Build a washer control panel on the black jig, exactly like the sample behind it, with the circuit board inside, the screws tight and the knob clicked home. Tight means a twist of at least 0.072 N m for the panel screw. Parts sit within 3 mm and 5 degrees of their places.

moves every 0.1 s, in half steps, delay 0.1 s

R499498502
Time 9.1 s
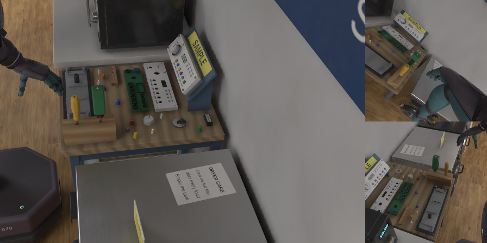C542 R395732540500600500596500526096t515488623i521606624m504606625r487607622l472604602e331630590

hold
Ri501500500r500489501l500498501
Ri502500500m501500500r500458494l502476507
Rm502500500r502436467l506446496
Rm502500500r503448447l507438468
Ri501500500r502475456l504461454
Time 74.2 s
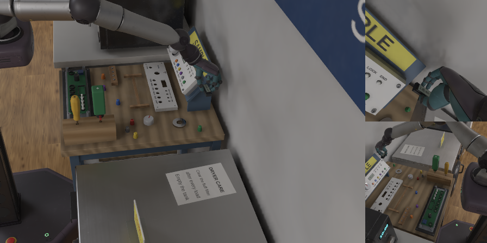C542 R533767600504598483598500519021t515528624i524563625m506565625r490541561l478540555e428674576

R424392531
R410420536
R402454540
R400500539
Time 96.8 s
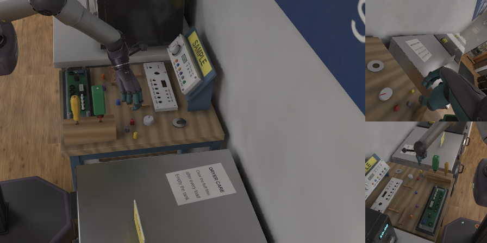C542 R465774576499600499550500414024t515527625i524566626m507566626r490540566l478539559e408658553

R506616468502522497500
R502600482501520498500
R498576492499514497500
R498542496499508497500e512542503
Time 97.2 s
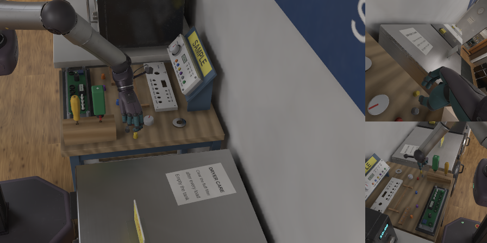C542 R467793571499600500539501408024t515527625i524566626m507566626r490540566l478539559e414673553

hold
R498504499
R497500501
hold
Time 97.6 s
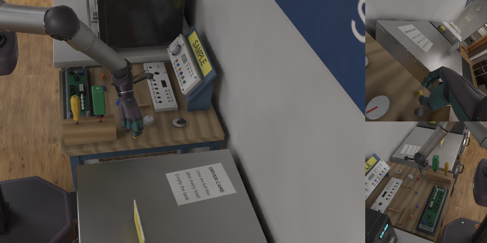C542 R467797571500600500537500407024t515527625i524566626m507566626r490540566l478539559e415678553

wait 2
R499504502
R501512503499500502500
R501522503
R502528501
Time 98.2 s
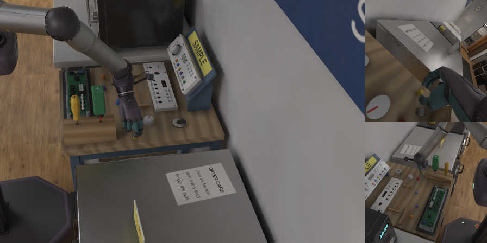C542 R467798571500600500537500407024t515527625i524566626m507566626r490540566l478539559e415679553

R498522499
hold
R497502501
Rt500506500i499494500m500494500
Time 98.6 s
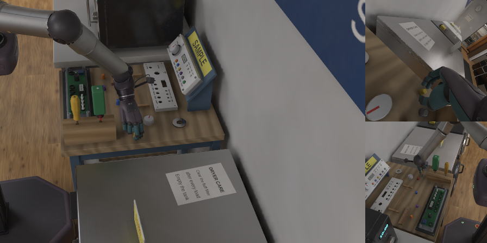C542 R467802571500600500537500407024t515527625i524566626m507566626r490540566l478539559e417682554

hold
Rt500506500i500493500m500494500
Rt500506500i500493500m500494500
Rt500505500i500494500m500494500
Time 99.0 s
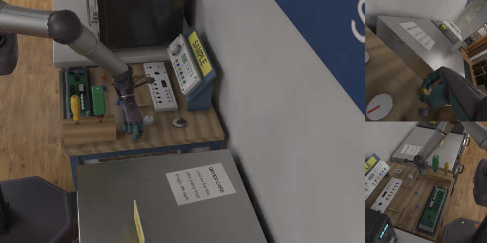C542 R467802571500600500537500407012t515533625i524560626m507560626r490540566l478539559e417682555

Rt500505499i500493499m500494499
Rt500503499i500497499m500498499
Rt500507498i499497499m499497498r500500498l501500499
Rt500506498r500500497l501500497
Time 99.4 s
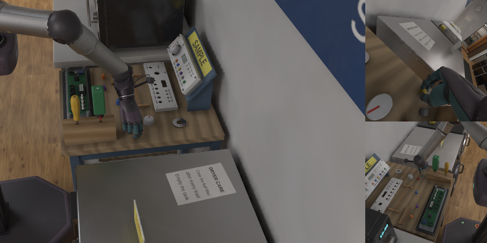C542 R467802571500600500537500407007t515534625i524555626m507557626r490540566l478539559e417682555

Rt500506498i499498499
Rr500500497
Rr500501498l500501498
hold
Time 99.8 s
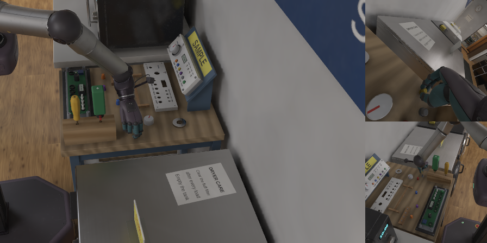C542 R467802571500600500537500407007t515535624i524556626m506557626r490540562l479539557e417682555

hold
R497484501
R494468506500498500500
R482454524500492500500
R466450547500484500500
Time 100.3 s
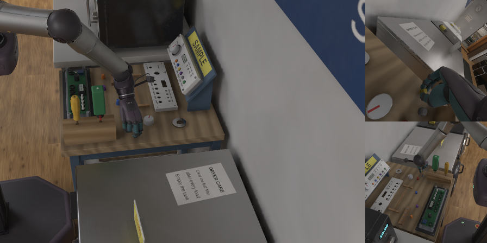C542 R467800571500600500537500407007t515535624i524556626m506557626r490541561l479540555e416680554

R444452571500478500500
R430456586500474500500e496454518
R419462593500472500500e500466523
R412466593500472500500
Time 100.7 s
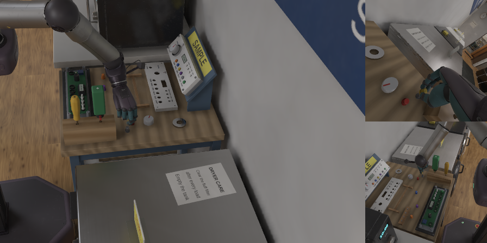C542 R459792582500600500548500412007t515535624i524556626m506557626r490541561l479540555e415672557

R406472590500472500500
R402476585500472500500
R397482582502472501500
R395484578502472501500e513498543
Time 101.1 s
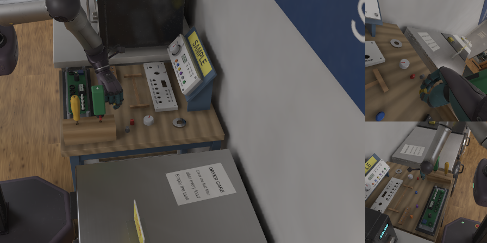C542 R444786598500600499562499422007t515535624i524556626m506557626r490541561l479540555e416667563

R391490574500472500500e518510547
R387494569500472500500
R384500562500472500500
R381506558500472500500
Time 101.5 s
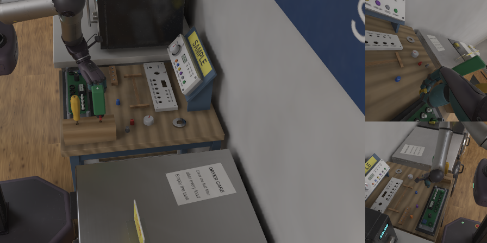C542 R426784611500600499574499433007t515535624i524556626m506557626r490541561l479540555e419668571

R384518550500474500500e528556581
R392530541499474502500
R417540528499478502500
R446542516500484500500
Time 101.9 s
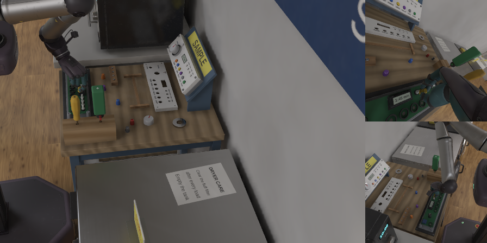C542 R408786620500600499583499444007t515535624i524556626m506557626r490541561l479540555e423676585

R472532506
R488516500502496501500
hold
hold
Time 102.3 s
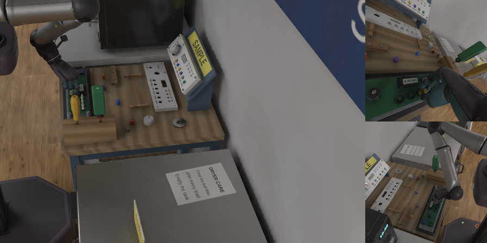C542 R399793623500600499588499452007t515535624i524556626m506557626r490541561l479540555e425684593

hold
R501500498498500496500
R501502498494500494500
R498504499493500493500
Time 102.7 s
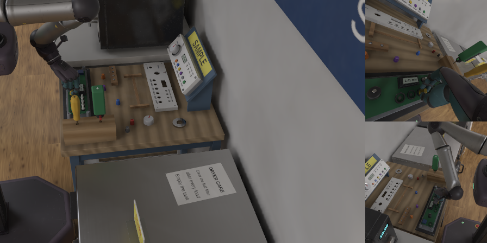C542 R399793623500600499588500453007t515535624i524556626m506557626r490541561l479540555e425684593

R498506499494500494500
R498510499496500495500
R499512497
hold
